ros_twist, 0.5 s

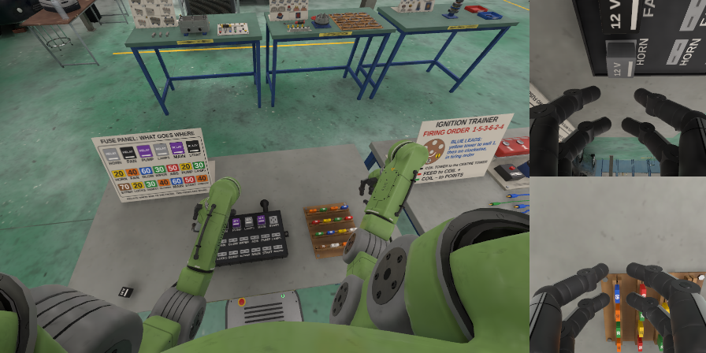R 414 -464 119, 0 0 -100, -100 0 0, 18, tips 19 -17 146, 18 17 147, -18 17 146, -18 -17 147. L 395 202 102, 2 53 -85, -100 4 0, 35, tips 17 24 147, 18 -26 147, -18 -14 144, -18 12 144. Base. Head -7 56. Camera 103 -11 802, 55 -7 -83, -12 -99 0

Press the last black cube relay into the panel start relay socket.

right_twist: {linear: {x: 0.000, y: 0.001, z: 0.000}, angular: {x: 0.00, y: 0.00, z: 0.00}}
right_gripper: {position: 0.018}
right_thumb: {thumb_x: 0.000, thumb_y: 0.000, thumb_z: 0.000}
right_index: {index_x: 0.000, index_y: 0.000, index_z: 0.000}
right_middle: {middle_x: 0.000, middle_y: 0.000, middle_z: 0.000}
right_ring: {ring_x: 0.000, ring_y: 0.000, ring_z: 0.000}
left_twist: {linear: {x: 0.053, y: 0.208, z: 0.001}, angular: {x: -0.74, y: 0.18, z: -0.69}}
left_gripper: {position: 0.040}
left_thumb: {thumb_x: 0.000, thumb_y: 0.000, thumb_z: 0.000}
left_index: {index_x: 0.000, index_y: 0.002, index_z: 0.000}
left_middle: {middle_x: 0.000, middle_y: -0.009, middle_z: 0.002}
left_ring: {ring_x: 0.000, ring_y: 0.012, ring_z: 0.003}
cmd_vel: {linear: {x: 0.000, y: 0.000}, angular: {z: 0.000}}
head: {pan: 0.00, tilt: 0.00}
